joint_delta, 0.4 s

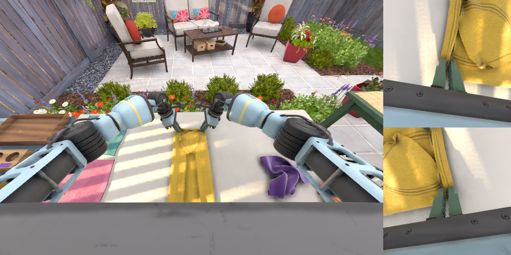R joints 88 12 -82 47 -87 68 -61, 600 -61 798, -6 38 -92, 100 1 -6, 8. L joints 86 13 -77 49 -91 71 -60, 597 71 798, -7 -38 -92, -100 0 7, 7. Torso joints 454. Base. Head 0 52. Camera 159 0 1364, 62 0 -78, 0 -100 0

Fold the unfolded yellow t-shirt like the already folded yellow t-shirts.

R518560494636485508580501 L510558495632487510581501 E501500
